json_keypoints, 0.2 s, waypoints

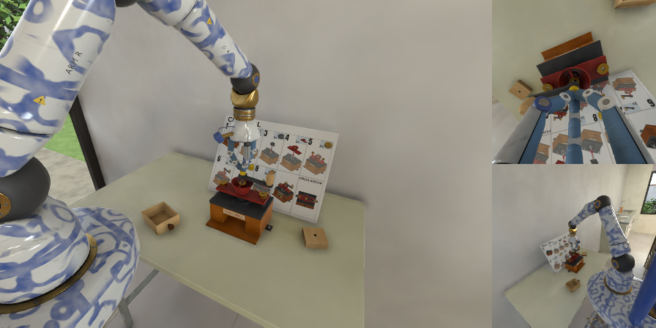R 520 -130 209, 1 0 -100, 72 70 1, 0, tips 0 -6 147, 8 5 147, -7 5 148. Base. Camera 7 -428 530, 77 43 -47, 50 -86 3
{"arm": {"points": [518.7, -130.0, 328.8, 513.1, -137.0, 208.7, 527.5, -123.0, 208.9], "thumb": [0.0, -5.9, 147.4], "index": [7.9, 5.2, 147.5], "middle": [-6.9, 5.1, 148.1]}, "base": [0.0, 0.0, 0.000]}

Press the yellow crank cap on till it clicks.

{"arm": {"points": [519.2, -130.2, 314.7, 512.9, -136.9, 194.6, 527.3, -122.9, 194.7], "thumb": [0.0, 2.3, 143.7], "index": [-0.3, -0.5, 142.8], "middle": [3.1, -1.6, 142.4]}}
